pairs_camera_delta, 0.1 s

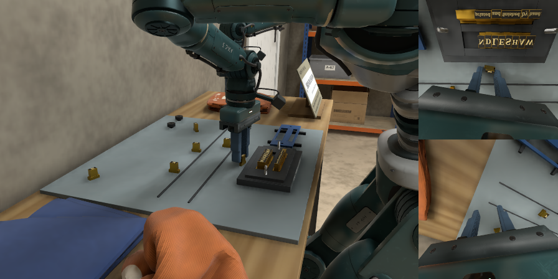R 70 -118 1107, 1 94 34, 33 32 -89, 39. L 72 35 853, 2 94 35, -54 30 -78, 26. Base. Camera 355, -1 -94 -34

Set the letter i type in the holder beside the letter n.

L: position x=-1 y=-1 z=+0 rotation rx=+0.0 ry=+0.0 rz=+0.0 grip=-13 | base forward=+0 left=+0 turn_left=+0.0
